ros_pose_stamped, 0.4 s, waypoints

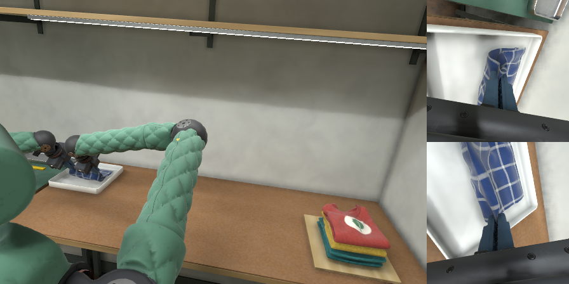R 852 216 71, 60 -1 -80, 79 -15 60, 3. L 866 340 69, 59 -13 -80, 79 -11 60, 3. Base. Camera -256 -395 680, 93 7 -35, 11 -99 7
right_pose: {position: {x: 0.8523, y: 0.2163, z: 0.0714}, orientation: {x: 0.719, y: 0.618, z: 0.239, w: 0.211}}
right_gripper: {position: 0.0034}
left_pose: {position: {x: 0.8662, y: 0.3400, z: 0.0694}, orientation: {x: 0.719, y: 0.617, z: 0.189, w: 0.256}}
left_gripper: {position: 0.0027}
base: {forward: 0.0000, left: 0.0000, turn_left: 0.000}

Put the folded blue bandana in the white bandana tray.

right_pose: {position: {x: 0.8350, y: 0.2171, z: 0.0472}, orientation: {x: 0.717, y: 0.610, z: 0.252, w: 0.224}}
right_gripper: {position: 0.0046}
left_pose: {position: {x: 0.8494, y: 0.3411, z: 0.0460}, orientation: {x: 0.716, y: 0.611, z: 0.203, w: 0.270}}
left_gripper: {position: 0.0012}
